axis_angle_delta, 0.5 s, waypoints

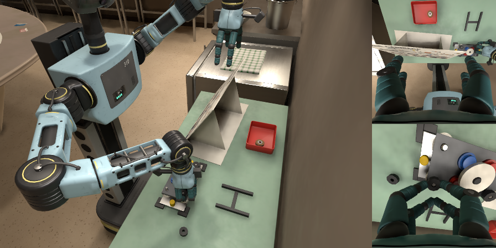R 466 -233 60, 10 3 -99, -27 96 0, 18, tips 18 -17 129, 19 17 130, -19 5 125, -19 -5 125. L 491 88 402, 0 0 -100, 0 -100 0, 112, tips 19 66 131, 19 -66 131, -19 -66 131, -19 66 131. Base. Camera 640 -609 729, -30 68 -67, 93 37 -5

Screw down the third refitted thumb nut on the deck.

right position: 0.0 -1.0 0.1; rotation: -0.01 0.00 -1.00 33.0; gripper: 0.4; thumb: 0.0 2.6 -1.4; index: 0.0 -3.9 -2.5; middle: 0.0 -2.5 -1.7; ring: 0.0 2.5 -1.7
left position: 0.0 0.0 0.0
base: 0.0 0.0 0.0
